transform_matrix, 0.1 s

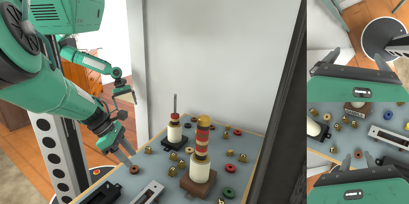R 312 -273 840, 55 -1 -83, -1 -100 1, 45. L 165 264 777, 29 -28 -92, -88 -46 -14, 110. Base. Camera 451 -747 1254, -11 91 -40, 99 10 -3
right matrix: 0.834 -0.013 0.552 0.312 -0.005 -1.000 -0.015 -0.273 0.552 0.010 -0.834 0.840; gripper: 0.045
left matrix: 0.382 -0.878 0.289 0.165 -0.843 -0.459 -0.280 0.264 0.379 -0.137 -0.915 0.777; gripper: 0.110
base: 0.000 0.000 0.000

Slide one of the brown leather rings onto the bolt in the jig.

right matrix: 0.834 -0.013 0.552 0.319 -0.005 -1.000 -0.015 -0.273 0.552 0.010 -0.834 0.822
left matrix: 0.382 -0.878 0.289 0.165 -0.843 -0.459 -0.281 0.264 0.379 -0.136 -0.915 0.777
base: 0.000 0.000 0.001
